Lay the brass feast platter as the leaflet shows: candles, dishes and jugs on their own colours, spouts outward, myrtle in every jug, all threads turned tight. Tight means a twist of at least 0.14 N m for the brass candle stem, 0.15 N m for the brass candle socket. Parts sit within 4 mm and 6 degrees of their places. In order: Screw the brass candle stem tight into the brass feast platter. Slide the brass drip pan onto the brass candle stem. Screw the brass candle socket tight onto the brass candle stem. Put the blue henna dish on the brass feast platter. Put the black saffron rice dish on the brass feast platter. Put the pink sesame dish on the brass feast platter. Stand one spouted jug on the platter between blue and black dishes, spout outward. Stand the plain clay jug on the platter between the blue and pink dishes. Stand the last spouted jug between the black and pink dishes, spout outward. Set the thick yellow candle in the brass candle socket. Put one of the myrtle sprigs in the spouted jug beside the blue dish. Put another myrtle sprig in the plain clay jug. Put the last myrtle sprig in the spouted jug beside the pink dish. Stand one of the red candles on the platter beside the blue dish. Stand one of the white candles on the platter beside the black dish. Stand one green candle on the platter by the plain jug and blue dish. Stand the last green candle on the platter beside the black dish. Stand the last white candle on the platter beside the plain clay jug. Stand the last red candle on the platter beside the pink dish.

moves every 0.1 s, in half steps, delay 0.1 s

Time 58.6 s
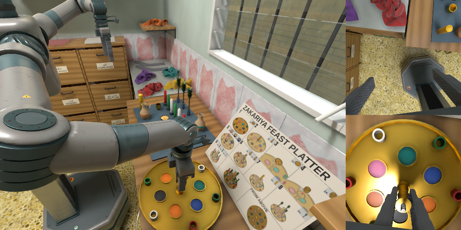C535 R506649344500600500522500403025e444548297 L401581521500600500551500414128e347511587

R497498503500590500500
R497498503500624500491
R496498502500640500500
R496498502500644500500
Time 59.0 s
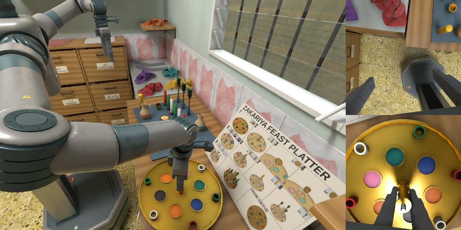C535 R506649344500600500467500405025e444548297 L401581521500600500551500414128e347511587

R496498502500646500500
R497498500500646500500
R497498500499646499500
R497498500499646499500
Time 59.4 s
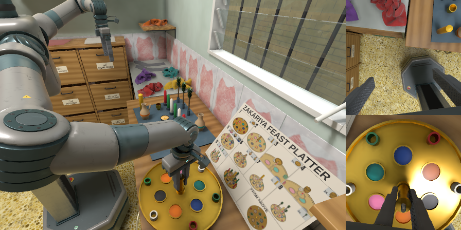C535 R506649344499600500409500457025e444548297 L401581521500600500551500414128e347511587

R497498500500646500500
R496498502500646500500
R496498502500646500500
R496498502500648500500
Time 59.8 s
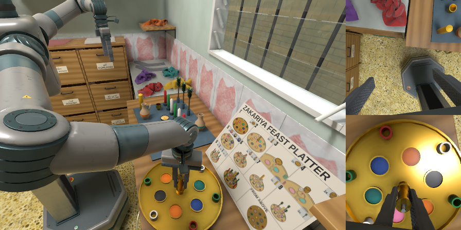C535 R507649344500600500406500535025e444548297 L401581521500600500551500414128e347511587

R496498502500648500500
R496498502500648500500
R496498502500646500500
R496498502500646500500
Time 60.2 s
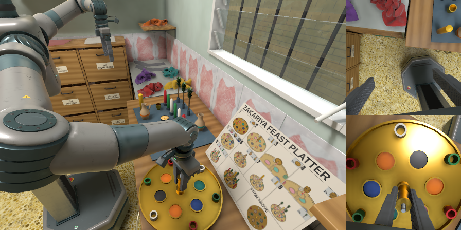C535 R507649344500600500461500592025e444548297 L401581521500600500551500414128e347511587

R496498502500646500500
R496498502500646500500
R496498502500646500500
R496498502500646500500
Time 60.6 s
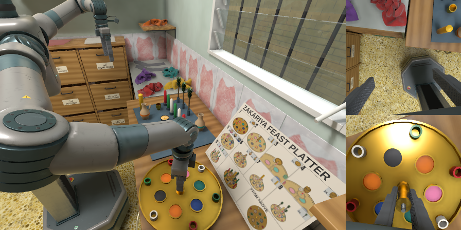C535 R507649344500600501539500592025e444548296 L401581521500600500551500414128e347511587

R496498502500646500500
R496498502500646500500
R496498502499646499500
R496498502500648500500
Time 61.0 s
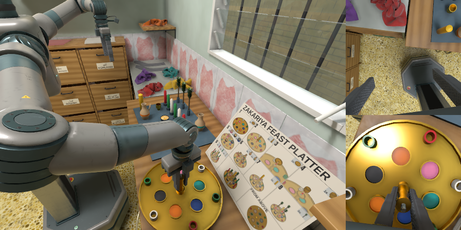C535 R507649344500600501589500545025e444548296 L401581521500600500551500414128e347511587

R496498502500640500500e506500503
R496498502500602500500
R496498502500558500500
hold
